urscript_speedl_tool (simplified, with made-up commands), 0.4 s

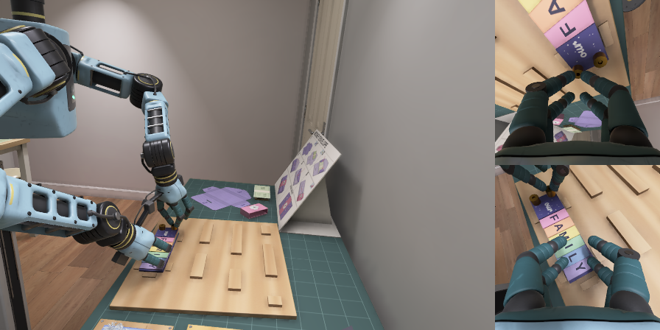R -193 435 654, 30 69 66, 89 5 -46, 29, tips 19 -22 131, 19 23 131, -19 23 131, -19 -22 131. L -173 418 806, 17 95 26, -85 1 53, 6, tips 19 12 131, 19 -11 131, -19 -12 131, -19 11 131. Base. Camera 481, 2 29 96, 100 -7 0

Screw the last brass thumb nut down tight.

right: speedl(in_tool([0.000, 0.000, 0.000, 0.00, 0.00, 0.00]), a=5)
right: rq_move(189)
right: set_thumb([0.000, 0.000, 0.000])
right: set_index([0.000, 0.000, 0.000])
right: set_middle([0.000, -0.004, 0.000])
right: set_ring([0.000, 0.000, 0.000])
left: speedl(in_tool([0.000, -0.003, 0.002, 0.05, 0.01, 0.21]), a=5)
left: rq_move(249)
left: set_thumb([0.000, 0.000, 0.000])
left: set_index([0.000, -0.003, -0.001])
left: set_middle([0.000, 0.000, 0.000])
left: set_ring([0.000, 0.000, 0.000])
set_base([0.000, 0.000, 0.000])
